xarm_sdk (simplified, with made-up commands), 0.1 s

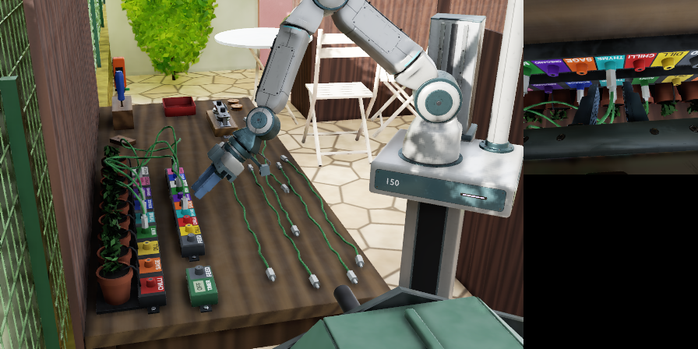R 460 -468 86, 47 -55 -69, 76 65 -1, 29. Base. Camera 1598 255 699, -83 -40 -39, -44 90 0
arm.set_servo_cartesian([460.3, -467.8, 86.0, -179.4, 46.6, 131.2])
arm.set_gripper_position(224)
base.move(0.0, 0.0, 0.0)

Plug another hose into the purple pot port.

arm.set_servo_cartesian([442.1, -458.1, 99.9, -179.7, 39.6, 137.6])
